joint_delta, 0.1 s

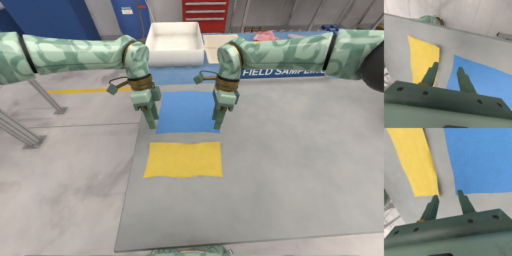R joints 108 20 -113 78 -87 90 -65, 507 -85 71, -26 13 -96, 96 0 -26, 46. L joints 108 27 -111 83 -91 93 -68, 505 131 75, -26 -13 -96, 97 1 -26, 46. Torso joints 289. Base. Head 0 52. Camera 162 0 468, 62 0 -78, 0 -100 0

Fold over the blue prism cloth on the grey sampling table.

R508489502462476474491502 L507484507461477472494501 B500500500
